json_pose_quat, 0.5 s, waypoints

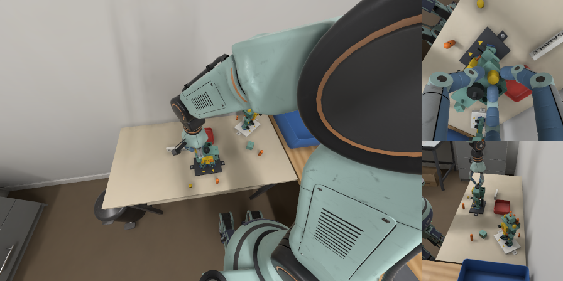R 324 247 182, -1 0 -100, 95 31 -1, 26, tips 0 -21 146, 18 10 146, -18 11 146. Base. Camera 43 206 705, 53 -3 -85, -6 -100 0
{"arm": {"position": [0.324, 0.247, 0.182], "rotation": [0.004, -0.587, -0.810, 0.003], "gripper": 0.026, "thumb": [0.000, -0.021, 0.146], "index": [0.018, 0.010, 0.146], "middle": [-0.018, 0.011, 0.146]}, "base": [0.000, 0.000, 0.000]}

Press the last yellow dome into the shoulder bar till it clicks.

{"arm": {"position": [0.317, 0.250, 0.205], "rotation": [0.004, -0.594, -0.805, 0.003], "gripper": 0.030, "thumb": [0.000, -0.023, 0.147], "index": [0.020, 0.012, 0.147], "middle": [-0.019, 0.011, 0.146]}}
